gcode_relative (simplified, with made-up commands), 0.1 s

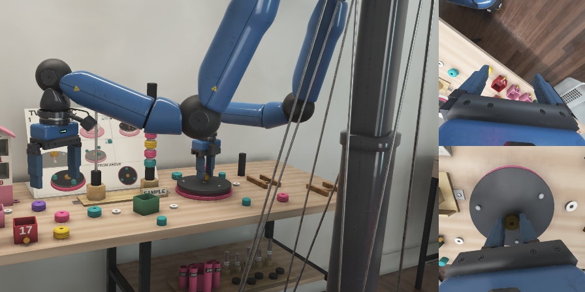R 468 -208 823, 0 0 -100, -26 -97 0, 33. L 449 454 959, 0 0 -100, 0 100 0, 94. Base. Camera -376 1167 1273, 49 -85 -21, -86 -51 6

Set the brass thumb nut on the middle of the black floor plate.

T1 G91 G1 X0.1 Y0.4 Z-3.5 A0.0 B0.0 C-1.0 S0.0
